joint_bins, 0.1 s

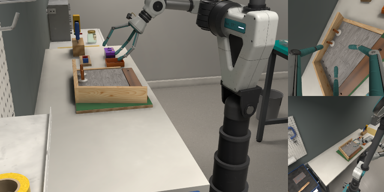R joints 98 135 -91 129 -94 53 4, 327 -542 162, 68 -11 -73, -72 12 -69, 97, tips 0 -55 200, 47 27 200, -47 27 200. Torso joints 414. Base. Camera 783 961 614, -35 -85 -40, -93 37 1

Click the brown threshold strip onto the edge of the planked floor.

131 130 127 127 129 123 125 152 128 126 128 129 129 128 127 129 128 128 128 128 128
